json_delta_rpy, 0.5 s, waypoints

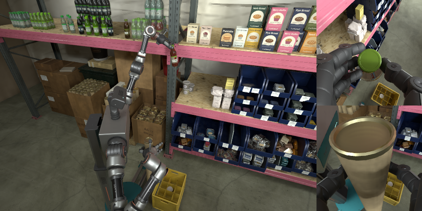R 284 -221 1271, -2 89 -45, 100 3 0, 51, tips 0 -38 145, 23 89 140, 0 31 146, -23 84 143. L 529 495 1743, 81 0 -59, 0 -100 0, 26, tips 0 23 145, 23 -15 147, 0 -21 146, -23 -17 145. Base. Camera 276 -1058 2171, 7 83 -55, 100 -9 0

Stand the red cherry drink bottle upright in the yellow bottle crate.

{"right": {"position": {"x": -1.0, "y": -0.3, "z": -110.4}, "grip": 0.29, "thumb": {"thumb_x": 0.0, "thumb_y": 12.1, "thumb_z": -1.9}, "index": {"index_x": 0.0, "index_y": 0.3, "index_z": -0.1}, "middle": {"middle_x": 0.0, "middle_y": -17.9, "middle_z": -4.9}, "ring": {"ring_x": 0.0, "ring_y": 4.9, "ring_z": -3.6}}, "left": {"position": {"x": -0.6, "y": -0.3, "z": -109.8}, "rotation": {"roll": 0.0, "pitch": -0.1, "yaw": 0.1}, "grip": 0.08, "thumb": {"thumb_x": 0.0, "thumb_y": -13.4, "thumb_z": -5.0}, "index": {"index_x": 0.0, "index_y": 4.9, "index_z": -1.9}, "middle": {"middle_x": 0.0, "middle_y": 11.7, "middle_z": -4.5}, "ring": {"ring_x": 0.0, "ring_y": 5.0, "ring_z": -1.3}}, "base": {"forward": 0.1, "left": -0.1, "turn_left": 0.0}}
